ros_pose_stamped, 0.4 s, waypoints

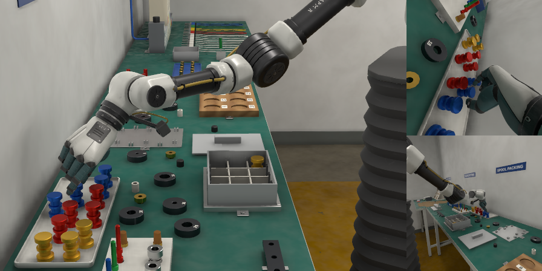R 573 -605 53, 16 -47 -87, 96 28 2, 23, tips 15 20 124, 15 74 125, 7 43 74, -10 40 66, -21 40 59. Base. Camera 1362 150 551, -81 -47 -35, -50 87 0
pose: {position: {x: 0.5735, y: -0.6054, z: 0.0527}, orientation: {x: 0.584, y: 0.770, z: -0.145, w: 0.211}}
gripper: {position: 0.0233}
thumb: {thumb_x: 0.0148, thumb_y: 0.0203, thumb_z: 0.1240}
index: {index_x: 0.0148, index_y: 0.0739, index_z: 0.1252}
middle: {middle_x: 0.0065, middle_y: 0.0433, middle_z: 0.0740}
ring: {ring_x: -0.0097, ring_y: 0.0400, ring_z: 0.0660}
little: {little_x: -0.0210, little_y: 0.0396, little_z: 0.0591}
base: {forward: 0.0000, left: 0.0000, turn_left: 0.000}

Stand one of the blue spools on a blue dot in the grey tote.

pose: {position: {x: 0.5731, y: -0.6055, z: 0.0527}, orientation: {x: 0.584, y: 0.770, z: -0.146, w: 0.211}}
gripper: {position: 0.0166}
thumb: {thumb_x: 0.0148, thumb_y: 0.0253, thumb_z: 0.1240}
index: {index_x: 0.0148, index_y: 0.0689, index_z: 0.1252}
middle: {middle_x: 0.0065, middle_y: 0.0433, middle_z: 0.0741}
ring: {ring_x: -0.0097, ring_y: 0.0399, ring_z: 0.0655}
little: {little_x: -0.0215, little_y: 0.0396, little_z: 0.0584}
base: {forward: 0.0005, left: 0.0001, turn_left: 0.000}
